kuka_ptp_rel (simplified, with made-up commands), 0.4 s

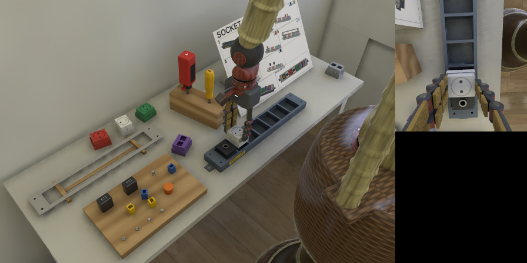R joints -29 14 38 115 0 12 103, 373 194 84, 0 0 -100, -96 -29 0, 47. Torso joints 257. Base. Camera -268 649 879, 62 -31 -72, -44 -90 0

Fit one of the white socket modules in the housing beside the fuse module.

PTP_REL {A1 0.28, A2 0.69, A3 0.76, A4 -0.24, A5 1.34, A6 -1.54, A7 -2.10}
GRIP(38.4)
